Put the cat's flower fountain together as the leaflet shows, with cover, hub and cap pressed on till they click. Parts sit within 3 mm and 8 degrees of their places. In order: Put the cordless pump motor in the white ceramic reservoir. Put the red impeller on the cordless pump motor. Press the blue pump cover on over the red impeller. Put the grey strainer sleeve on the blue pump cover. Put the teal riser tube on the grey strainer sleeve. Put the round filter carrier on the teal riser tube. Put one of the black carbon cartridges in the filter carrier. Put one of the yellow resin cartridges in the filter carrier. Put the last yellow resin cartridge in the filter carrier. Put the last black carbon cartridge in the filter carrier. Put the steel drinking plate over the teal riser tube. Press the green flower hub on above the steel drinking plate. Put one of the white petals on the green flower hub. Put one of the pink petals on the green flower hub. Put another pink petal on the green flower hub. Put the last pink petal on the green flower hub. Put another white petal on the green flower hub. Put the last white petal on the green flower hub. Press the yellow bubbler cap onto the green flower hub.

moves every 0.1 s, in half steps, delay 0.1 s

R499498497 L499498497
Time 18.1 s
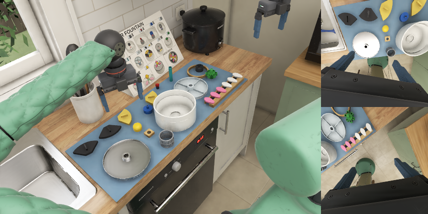C541 R595624482500600500591500542110e700571411 L457640411500600500591500542110e384604310

E491500
E469500
E436499
E401499
R502496496 E373498
E356498
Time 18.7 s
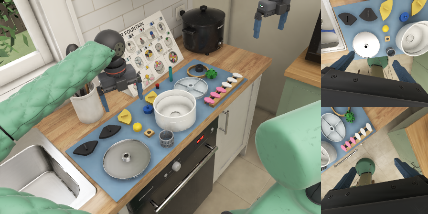C541 R595624482500600500591500542110e700571411 L457640411500600500591500542110e384604310

E352498
E362498
E385499
E419499
hold
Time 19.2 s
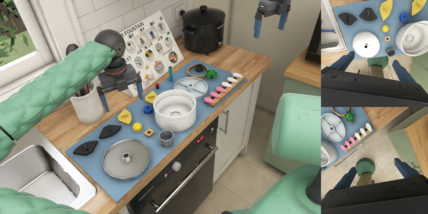C541 R595624482500600500591500542110e700571411 L457640411500600500591500542110e384604310

hold
hold
hold
hold
hold
hold
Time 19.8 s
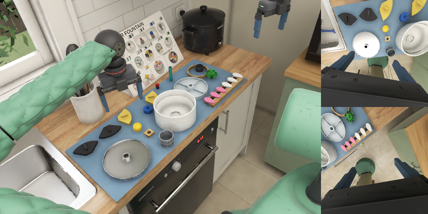C541 R595624482500600500591500542110e700571411 L457640411500600500591500542110e384604310

E506500
E526501
E557501
E592501
E621501
E640501
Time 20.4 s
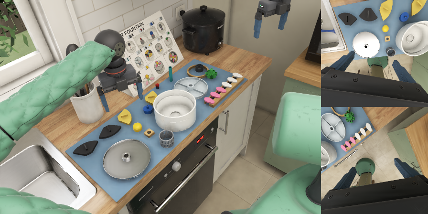C541 R595624482500600500591500542110e700571411 L457640411500600500591500542110e384604310

E647502
E641502
E621502
E588501
E552500
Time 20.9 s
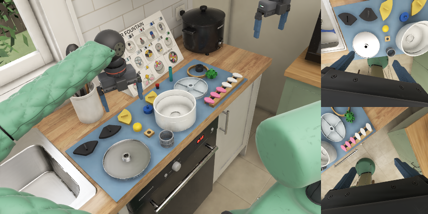C541 R595624482500600500591500542110e700571411 L457640411500600500591500542110e384604310

hold
hold
hold
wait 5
R504496497
R506496497
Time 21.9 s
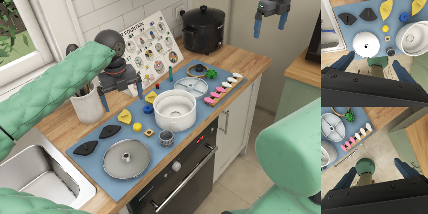C541 R595624482500600500591500542110e700571411 L457640411500600500591500542110e384604310

R510494499502502501500
R514494499502504501500
R519494499e498496499
R522494498500504500500e497494496
R522492498501504498500e500496496
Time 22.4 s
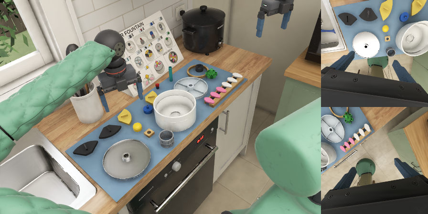C541 R599623483500600500591500541110e703572409 L457640411500600500591500542110e384604310

R526494499503506499500e505502496
R531494499502506501500e508504493
R533494498502506501500e510504490
R538494498502506501500e510504490
R538492498502506501500e511504488
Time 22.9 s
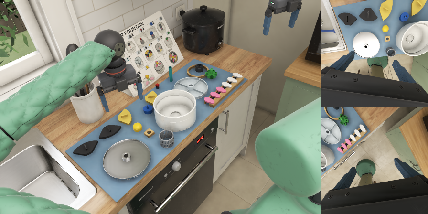C541 R606622483499600502593500536110e708574404 L457640411500600500591500542110e384604310

R540492497502508501500e511504488
R543494497502508501500e514508487
R545496498502508501500e517510486
R546498496502508501500e518510485
R549498495502508501500e518510485
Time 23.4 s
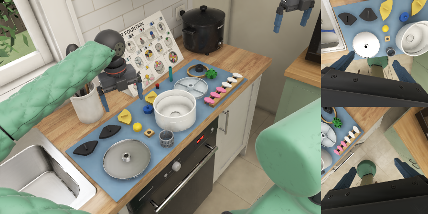C541 R616621483498600503595501530110e713577400 L457640411500600500591500542110e384604310

R550498493500508500500e520514484
R550500493499508502500e520516484
R550502493501510503500e521516482
R551502494501510503500e521518482
R551506494501508503500e523522483
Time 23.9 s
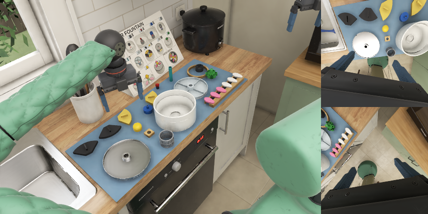C541 R630622483496600504598503522110e723584392 L457640411500600500591500542110e384604310

R551508492501508503500e522524485
R549510491501510503500e522524485
R549512491498510503500e522528485
R546512491498508503500e520530488
R544516491498506503500e520532488
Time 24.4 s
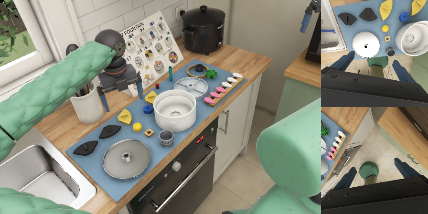C541 R642625482493600504599506515110e730591387 L457640411500600500591500542110e384604310

R543518490498506503500
R540520490498508503500
R539522492498508503500
R534524492498506503500
R530528492497504505500e519544499
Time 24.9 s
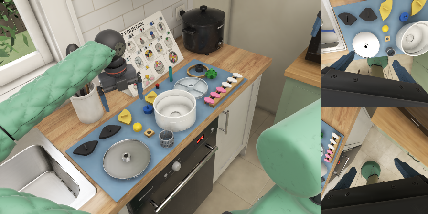C541 R654632480489599502599511508110e738604381 L457640411500600500591500542110e384604310

R527528492498504503500e519548504
R525530493498504503500e517550507
R520530493498504503500e514550508
R515530494497504505500e512552511
R509530496497502505500e511556518
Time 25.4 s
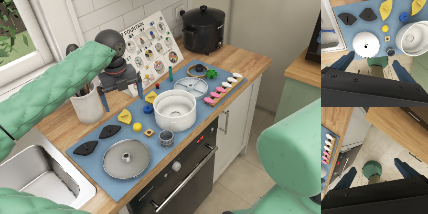C541 R660639479485599501599515504110e742613380 L457640411500600500591500542110e384604310

R506530497497500505500e509558521
R502532497496500503500e507558525
R499530497496500503500e503556527
R494530499e501556531
R490528501498498503500e500558532
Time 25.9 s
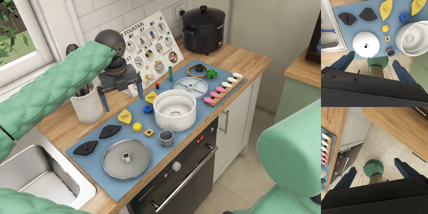C541 R662648479481598498598519503110e744625382 L457640411500600500591500542110e384604310

R487526502498498503500e497552535
R485526503496498503500e496552536
R481524501497496501500e491548541
R476522502e491548541
R476520502500496500500e489544540
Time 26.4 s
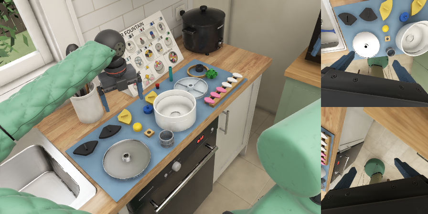C541 R658656481479598495598522504110e744637387 L457640411500600500591500542110e384604310

R472516505499494502500e487540543
R470516504498494499500e485532542
R469512503498494499500e483530546
R469512503e484530544
R466508504501494498500
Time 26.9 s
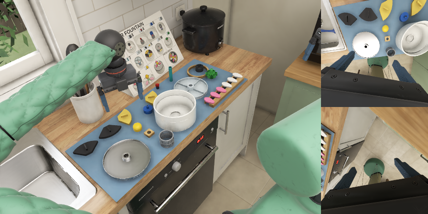C541 R652661482479598493597521508110e742645395 L457640411500600500591500542110e384604310

R466506504501494498500
R466504504501494498500
R468502505502494497500
R466502504502494497500
R467500502500494496500e476512542
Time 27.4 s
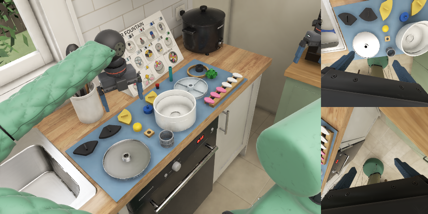C541 R643663484481598493597520513110e738649403 L457640411500600500591500542110e384604310

R467496502500494496500e477504540 Le502498508
R467494502503494495500
R467492502503494495500 L500498496
R462488502503494495500
R467492502503496495500e477492537 Le501502510
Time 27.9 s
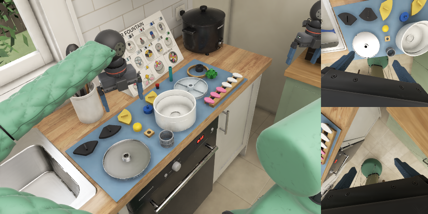C541 R636664485485599493597516518110e734650411 L457640411500600500591500542110e384604310

R472492500503496495500e477490533
R475490500503496495500e478490531
R475490500503496495500e479490529
R475490500503496495500e479490529
R478488499503496495500e480490528
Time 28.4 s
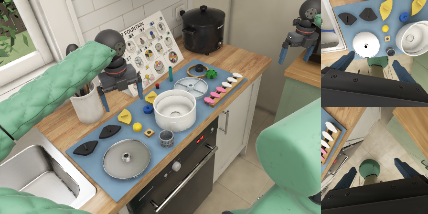C541 R628662486490599494597511522110e730648418 L457640411500600500591500542110e384604310

R480490498503496495500e482490524
R482490499503496495500e482490524
R483490497503496495500e483490522
R483488497503498495500e484486521
R485490498504498497500e482486520
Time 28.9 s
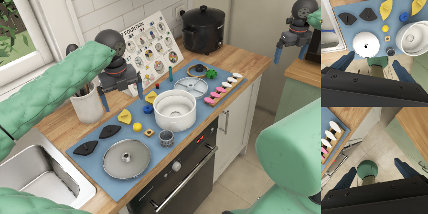C541 R624660487495600496596506526110e726646422 L457640411500600500591500542110e384604310

R485488498504498497500e486488517
R489490499502498497500e486490517
R490490497502498497500e486492517
R492492498502500497500e487492515
R492492498502500497500e487494515
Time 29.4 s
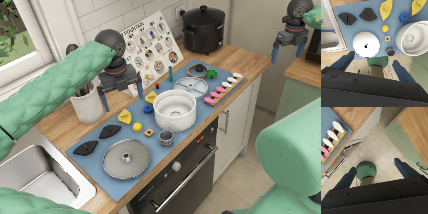C541 R620659487498600499596502528110e724642425 L457640411500600500591500542110e384603310

R492492498e488492514
R495494497501498498500e492494509
R497494498
R497496496
R497496496
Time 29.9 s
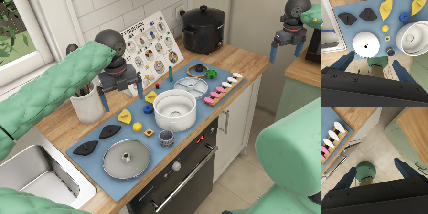C541 R619658487500600500596500528110e723641426 L457640411500600500591500542110e384604310

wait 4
R497494496
R498492495
hold
hold
hold
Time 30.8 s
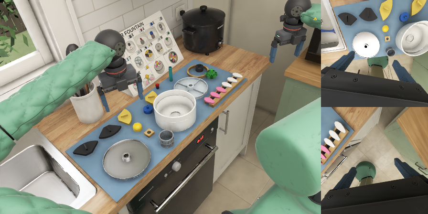C541 R619657486500600500596500528110e723641426 L457640411500600500591500542110e384604310

R484502505501508498460
R466510515501518498460
R440516533500532500460
R421520547502544501460
R400524559502556501471e420478577
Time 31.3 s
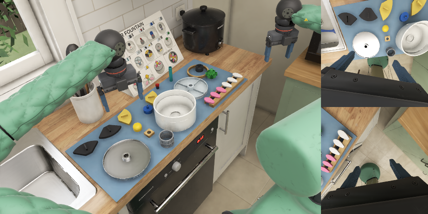C541 R610660492500600500599500512074e718640431 L457640411500600500591500542110e384604310

R391526563500560500500e405476582
R385528566500564500500e398480583
R384532568502566501500e393488580
R387532567503566499500e389492575
R384534568503566499500e381494573
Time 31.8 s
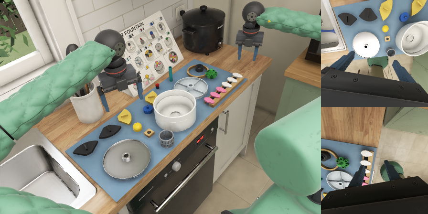C541 R583668509500600499591500458056e696635450 L457640412500600500591500542110e384604310

R387534567502564501500e380498566
R384534568503564502500e376500561
R386534569503564502500e372504556
R387534567502564501500e368510552
R398534559502558501500e375510542
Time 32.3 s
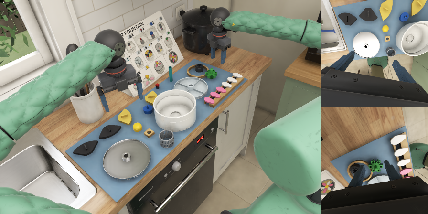C541 R553678527500600499554499416056e667634465 L457640411500600500591500542110e384604310

R411534553503550499500
R435530539504538500500
R458524527503526502500
R483510514
R496502503502504501500
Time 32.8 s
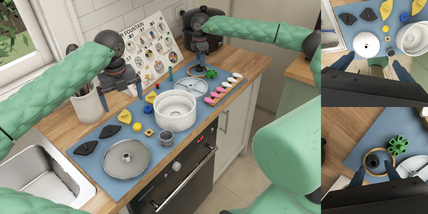C541 R535687538501600500521500402056e645635472 L456640411500600500591500542110e384603310

hold
hold
hold
hold
R502498501
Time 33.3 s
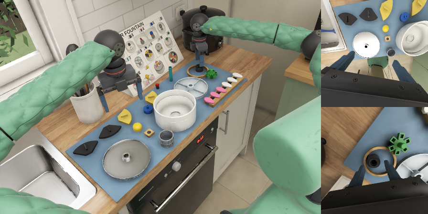C541 R535687538500600501520501402056e644636472 L456640411500600500591500542110e384604309

R503498502
hold
hold
hold
R501514498
R498534499499500502500
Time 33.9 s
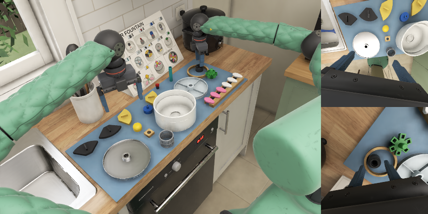C541 R535687538500600501521501402056e644636472 L457640411500600500591500542110e384603309

R500544500
R500538500
R501520498
R502506497
hold
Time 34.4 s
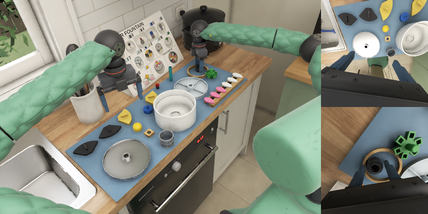C541 R535695539500600500520500402056e644640473 L457640411500600500591500542110e384603309

R502502497498500499500
hold
R502502497498500499460
R502502497498500499460
R502502497497500501460
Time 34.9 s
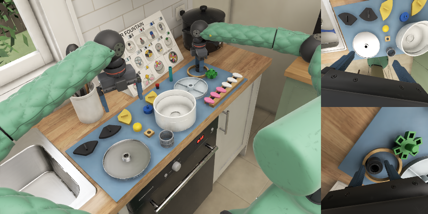C541 R535695539500600501520501402056e644640473 L457640411500600500591500542110e384604310

R502502497497500501460
R501500498500500500490
R501488498500500500490
R500474496500500500490
R496456482
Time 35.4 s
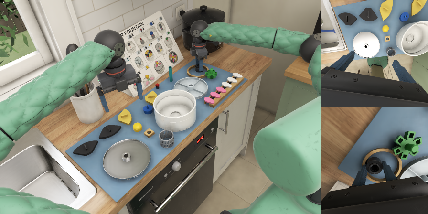C541 R535695538500600500520500402043e644640473 L457640411500600500591500542110e384604309

R487446463
R475436433
R464434409e484472500
R454436389498500499500e482470499
R450436378e475468500
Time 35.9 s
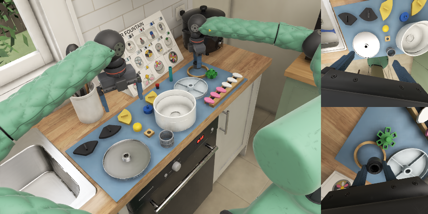C541 R529681524500600501520501402043e644632472 L457640411500600500591500542110e384603309

R449442375
R447446374
R448456372
R449466370
R449482370e454486504
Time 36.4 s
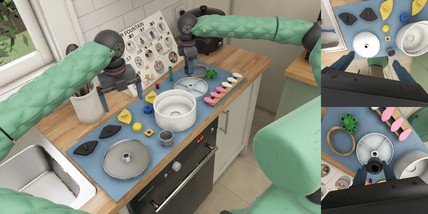C541 R517669495500600500520500402043e640626471 L456640411500600500591500542110e384603310

R448500372e451490505
R451528376e445506508
R455552385e444518510
R460576400e446530511
R471584424
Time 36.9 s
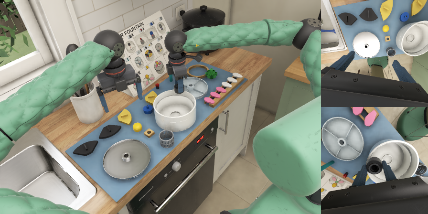C541 R503672463501600500520500402043e629623472 L456640411500600500591500542110e384603310

R483576449
R492556470
R499528486
hold
hold
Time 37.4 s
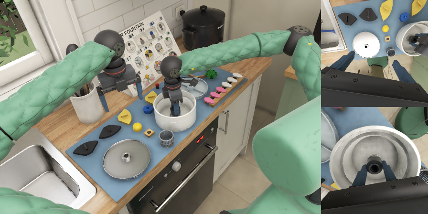C541 R499689452501600500520500402043e623630474 L456640411500600500591500542110e384603310

R501508498
R501518498501500503500
R501522498
R503516499
R503508499
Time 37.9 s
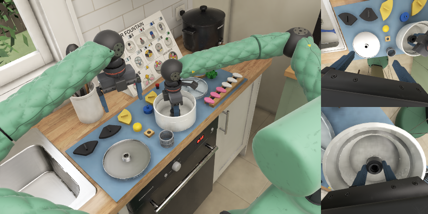C541 R498692451499600500520500402043e623632474 L456640411500600500591500542110e384603310

hold
hold
R504498497500500500513 L503498499500500500460
L503498499500500500460
L503496499500500500460
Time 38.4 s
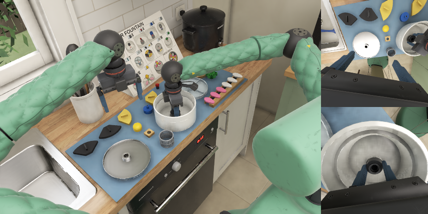C541 R498694451499600500520500402053e623633474 L456640411500600500591500542110e384603310

L504496497500500500460
L504496497500500500460
L503496499500500500469
hold
L504498500
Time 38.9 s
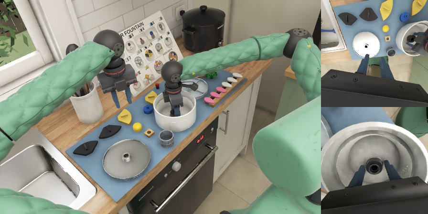C541 R499694451499600500520500402056e623633474 L456640411500600500591500542031e384604310

R503484499 L508504507
R503458499 L509514521
R508430507500494500500 L515526547
R519414520500480500500e513466493 L521536574
R535414540500462500500 L528544598
